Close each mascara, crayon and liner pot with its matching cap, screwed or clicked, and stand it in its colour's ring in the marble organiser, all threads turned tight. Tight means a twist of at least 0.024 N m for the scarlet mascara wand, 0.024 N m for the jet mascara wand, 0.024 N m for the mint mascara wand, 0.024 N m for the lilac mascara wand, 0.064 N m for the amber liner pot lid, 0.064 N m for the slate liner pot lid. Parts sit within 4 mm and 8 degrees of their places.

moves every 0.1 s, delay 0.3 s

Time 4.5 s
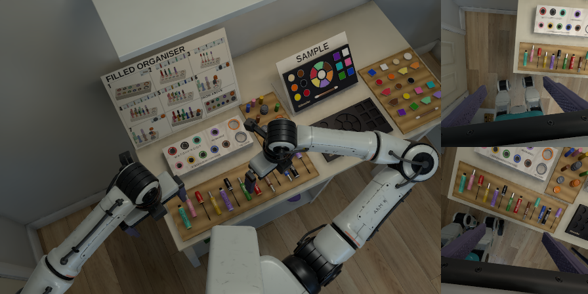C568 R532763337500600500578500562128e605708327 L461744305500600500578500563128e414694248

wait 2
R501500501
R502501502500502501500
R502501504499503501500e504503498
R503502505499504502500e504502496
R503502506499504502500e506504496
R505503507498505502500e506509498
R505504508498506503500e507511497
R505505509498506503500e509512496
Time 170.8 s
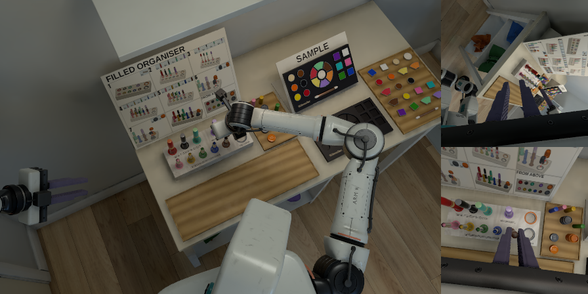C568 R503792383487595527590500544014e582716341 L406760329552576539507450586023e373724229

hold
hold
R500500499501500501500
R500501498502500501500
R500503498
R500505499
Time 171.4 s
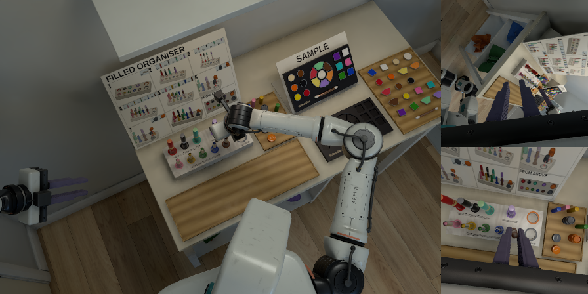C568 R502792383486595528589500545014e582716341 L406760329553576539507450586023e372724229

R500507500e499499500
R500508500
R500509500
R500511500
R500512500
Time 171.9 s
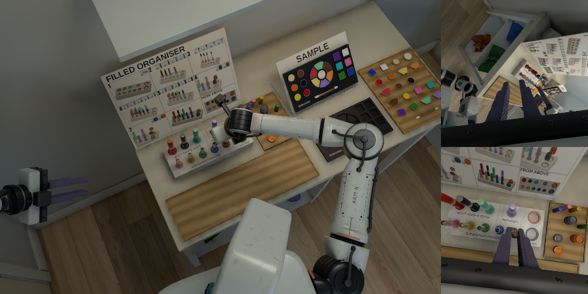C568 R503795382486595529590500545014e583716341 L406760329552576539507450586023e373724229

R500512500
R500511501
R500510500
R500511499500500500500
R501513500
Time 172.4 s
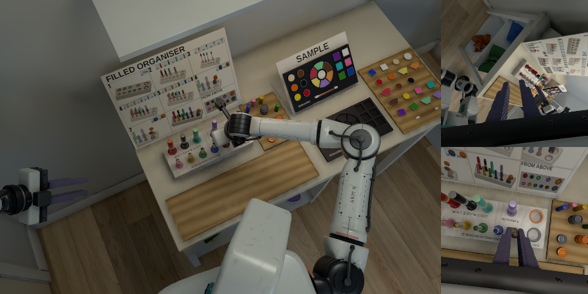C568 R502801382485594529590500545014e582719342 L406760329552576539507450586023e372724229

hold
R501511499
R501507499
R501503499
R501502499
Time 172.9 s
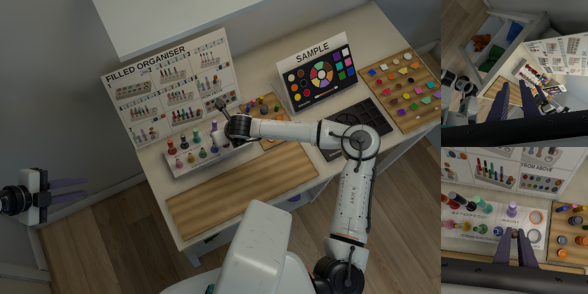C568 R502801383485594531590500544014e582719342 L406760328552576539507450586023e373724229

hold
hold
hold
R500502499499500500510
R500502499500500500508
hold
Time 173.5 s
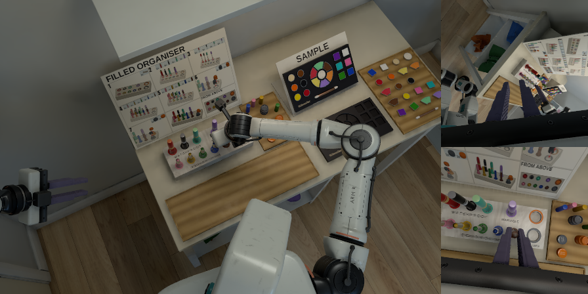C568 R502801382486594530590500544014e582719341 L406760329552576539507450586023e373724229

hold
R500502500499500500500
hold
R500498500
R500489500
R501480501500501500500
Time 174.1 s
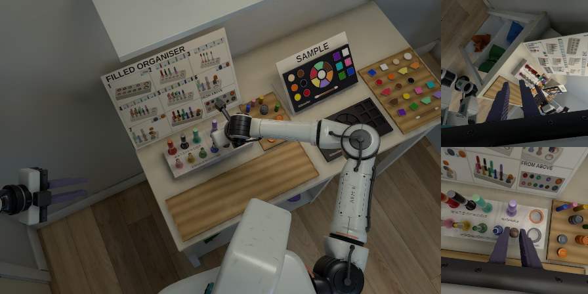C568 R503802382486594530590500544022e582719342 L406760329552576539507450586023e372724229

R505479507499508500500
R509484517498515500500
R516493529498521499500
R522501538498525499500
R523508540499525500500
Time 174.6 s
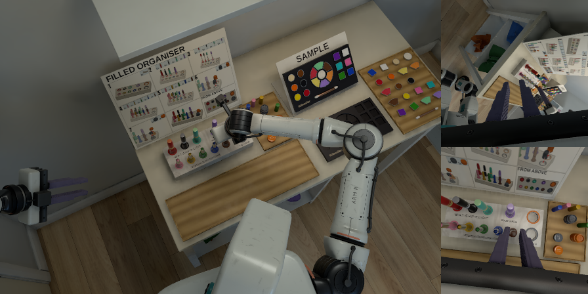C568 R504794385488595530593500537022e582716341 L406760329552576539507450586023e372724229

R522511539500523500500
R521513537501520499500
R519515534501518499500
R517519530502517500500
R514521525502515500500
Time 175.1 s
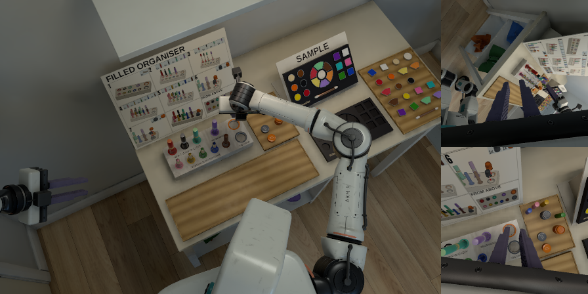C568 R514795403501596529600500497022e576719343 L406760329552576539507450586023e373724229

R509520517502509500500
R504517509501504500500
R502510503
hold
hold
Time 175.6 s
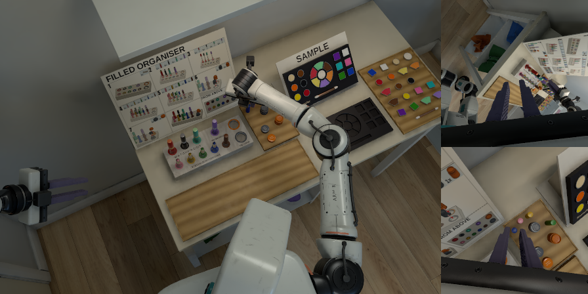C568 R523807418510595529595500468022e566728345 L406760329552576539507450586023e373724229

hold
R499507501
R499513502
R500516501
R500515500
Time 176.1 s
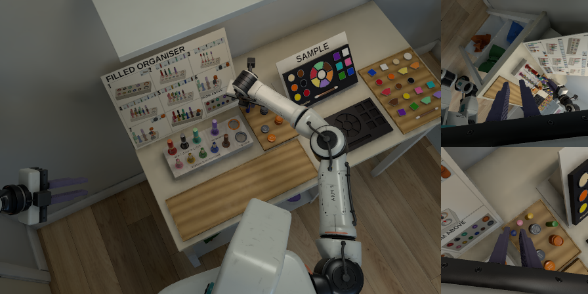C568 R523808418510595529595500467022e566728345 L406760329552576539507450586023e373724229

R500512500
R500508500501500500478
hold
R500501500
hold
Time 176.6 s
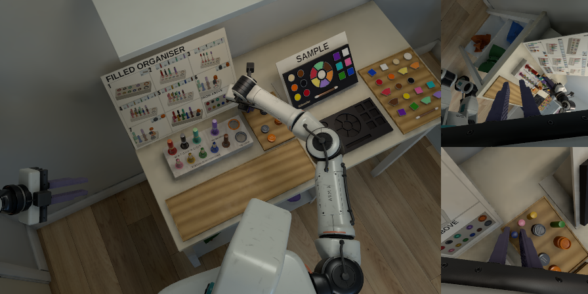C568 R523816419510595529595500467022e565732345 L406760329552576539507450586023e373724229

hold
hold
R500498500
R500489499e499491501
R498478498499499500500
R493464491499496500500
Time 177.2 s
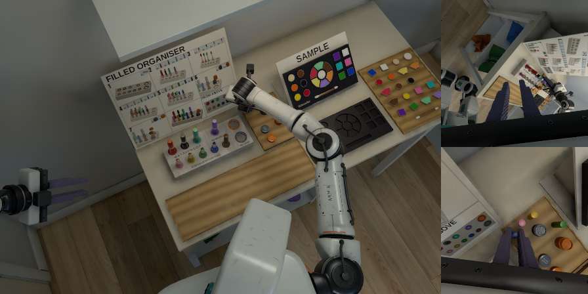C568 R523816419510595530595500467014e565733345 L406760329552576539507450586023e372724229

R487454482499491500500
R480456473499486500500
R475464466498481500500
R471471461498478500500
R468477457499476500500
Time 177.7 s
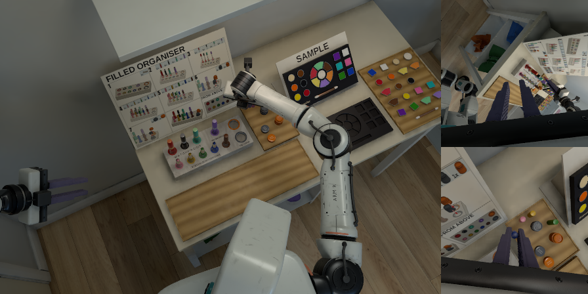C568 R519799413507595530597500477014e570720344 L406760329553576539507450586023e373724229

R466485454499474500500
R465493453500473500500
R469504459500476501500e501495499
R476512468500482501500e498500501
R486516481500490500500
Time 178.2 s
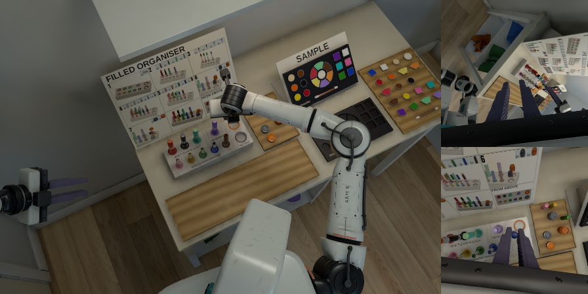C568 R502786390494595529598500522014e575713341 L406760329553576539507450586023e373724229

R493517491500496500500
R497510497
R500503499
hold
hold
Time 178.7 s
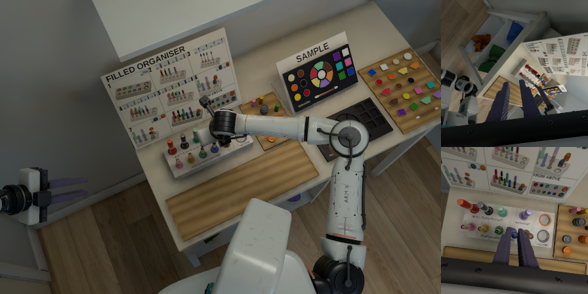C568 R493792378487595528590500544014e573714342 L406760329553576539507450586023e373724229

R500503500
R501505500
R501507500
R500508500
R500509500
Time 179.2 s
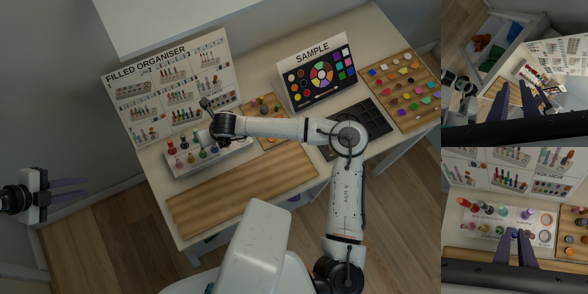C568 R493794378486595528590500544014e574715342 L406760329552576539507450586023e372724229

R501512500
R501517499
R502522499
R502525499
R499510501
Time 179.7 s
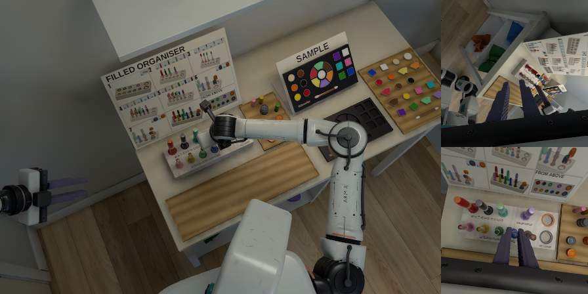C568 R492796378485594530590500544014e574716343 L406760328552576539507450586023e373724229

R500509499
R500511500
hold
R501510499
R501506499
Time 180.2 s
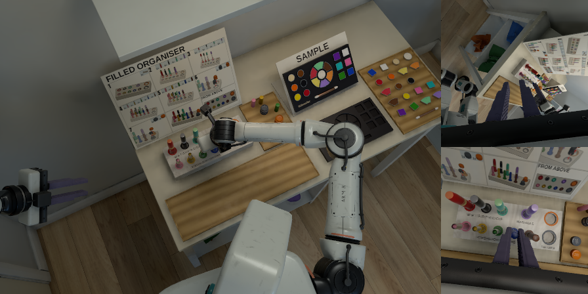C568 R493801378486595529590500544014e573719343 L406760328552576539507450586023e373724229

R501502499
R501501499
hold
hold
R501501500500500500510
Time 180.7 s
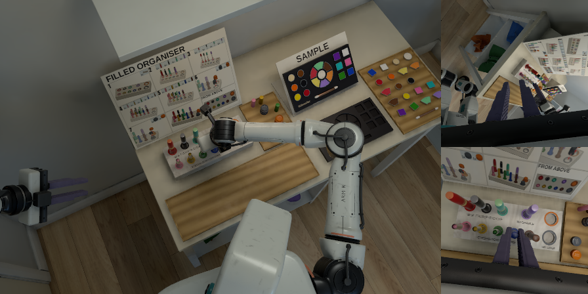C568 R493801378486595528590500544014e573719343 L406760329552576539507450586023e372724229

R501501500500500500508
hold
R500501500
hold
hold
R500493500
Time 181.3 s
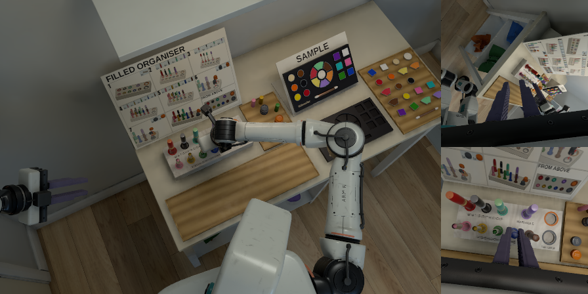C568 R493802378486595528590500544021e573719343 L406760329552576539507450586023e373724229

R500483500
R504477503500501500500
R511476508500503500500
R523481517499504500500
R537489528499506499500e523495494
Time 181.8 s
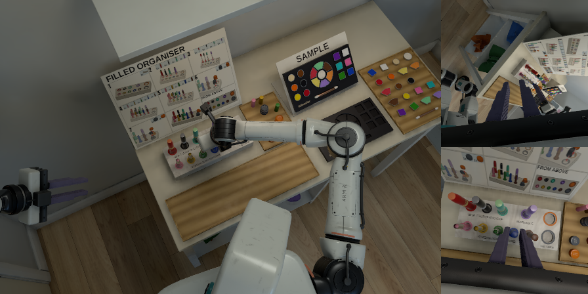C568 R493798378486595528590500544022e574717343 L406760329552576539507450586023e373724229

R547498535500507500500
R550502538500507500500
R551508538500506499500
R551511538500506499500
R550514538501506500500
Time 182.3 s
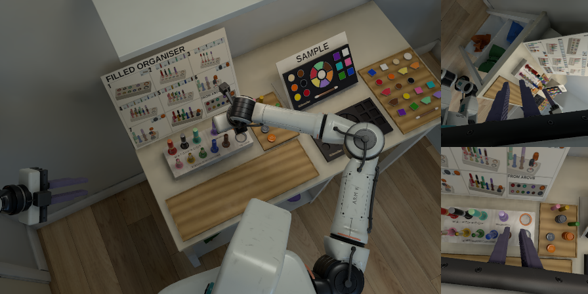C568 R508790389489595529593500536022e584715340 L406760329553576539507450586023e373724229

R549518537501506500500
R545522533501506500500
R536524527501505500500e502511501
R525522519501504499500
R513518510
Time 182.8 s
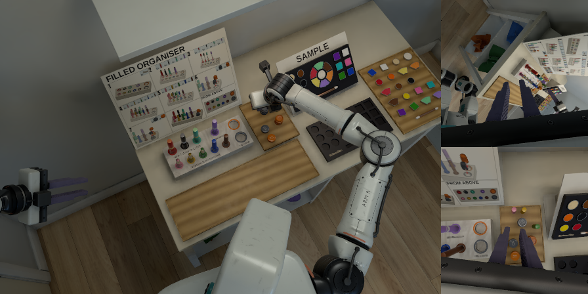C568 R539798412492595530597501524022e595724338 L406760329552576539507450586023e373724229

R505513504
R501506502
hold
hold
R500506500
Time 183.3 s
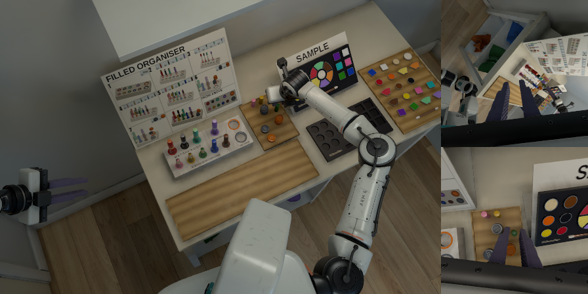C568 R549808419494595530598500519022e594727339 L406760329552576539507450586023e373724229

R500513500
R499517500
R499515500
R500512500
R500508500500500500478
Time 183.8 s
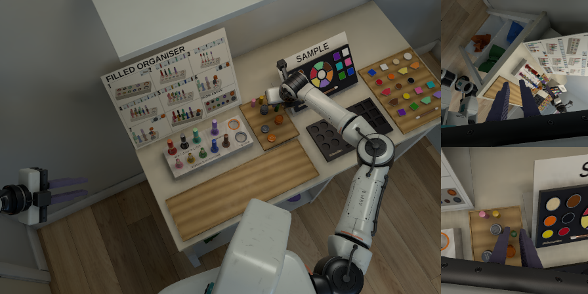C568 R549812420494595531598500519022e594730339 L406760329552576539507450586023e373724229

hold
R500501500
hold
hold
hold
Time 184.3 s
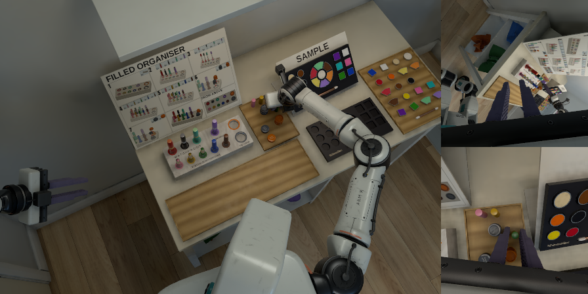C568 R549817420494595530598500519014e593731339 L406760329552576539507450586023e373724229

R500498500
R500489500
R498478499
R491464494
R484455488
R473455480499499500500
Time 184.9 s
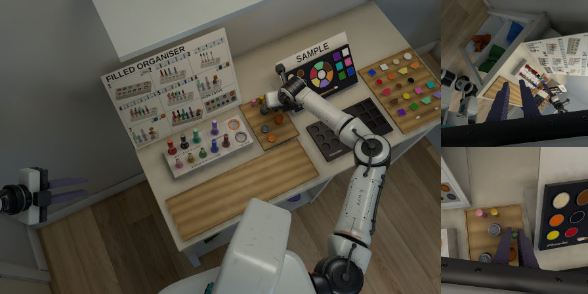C568 R549815420494595530598500519014e593731339 L406760329552576539507450586023e372724229

R463461474499497500500
R457469470500496500500e490479500
R454476467499495500500e486481501
R451482465499494500500e482485503
R449487464499494500500
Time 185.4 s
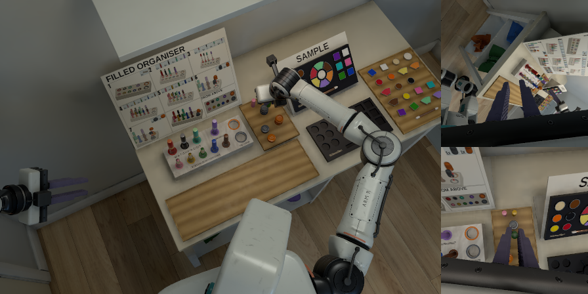C568 R534791410493595531598500522014e593718338 L406760329553576539507450586023e373724229

R449492464500494500500
R449498464499493501500
R449503465499493501500
R451508466500493500500
R457513470500493500500e470499503
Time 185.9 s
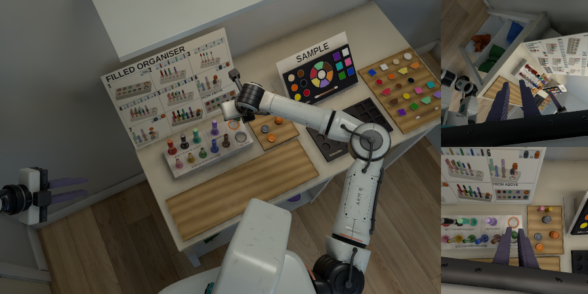C568 R510783392491595530595499531014e583712340 L406760329552576539507450586023e373724229

R467517476500495501500
R480518486500497501500
R491516494500498501500
R497509498
hold
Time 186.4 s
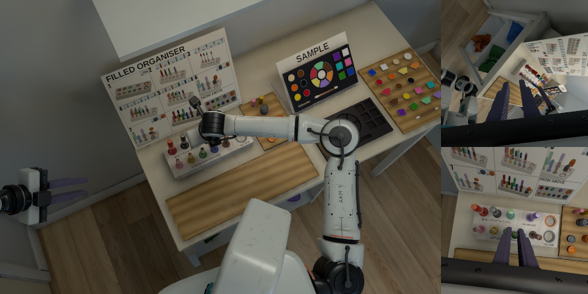C568 R484790374487595528590499543014e565713342 L406760329552576539507450586023e372724229

hold
R501502500
R501505499
R501507499
R500508500
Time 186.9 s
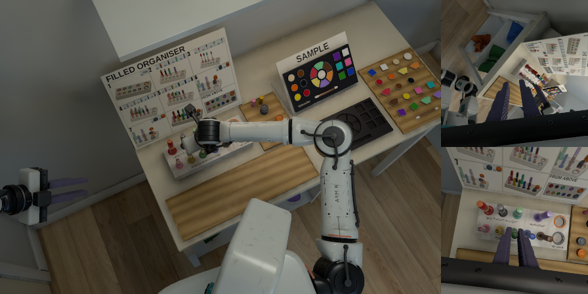C568 R483793373486595528590500544014e565714343 L406760329552576539507450586023e373724229

R500509500
R500512500
R501517499
R502522498
R502525498
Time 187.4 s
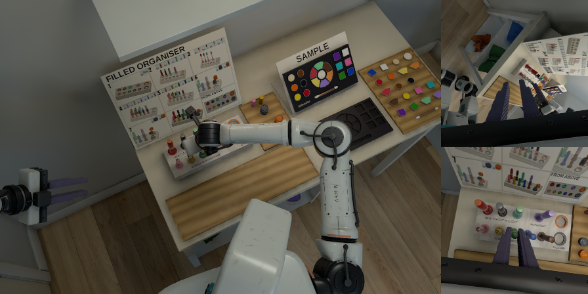C568 R482796373486594530590500544014e565715343 L406760329552576539507450586023e373724229

R500512502
R501509499
R501510499
hold
hold
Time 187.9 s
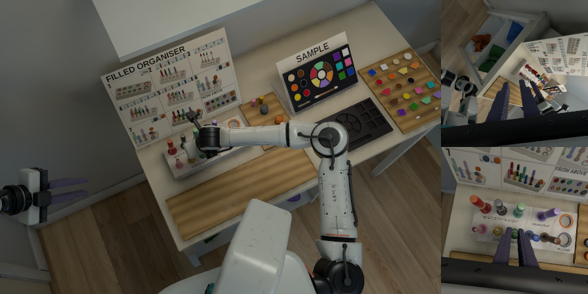C568 R483801373486595529590500544014e564718344 L406760328552576539507450586023e373724229

R501505499
R501501500
R501500500
hold
R500500500
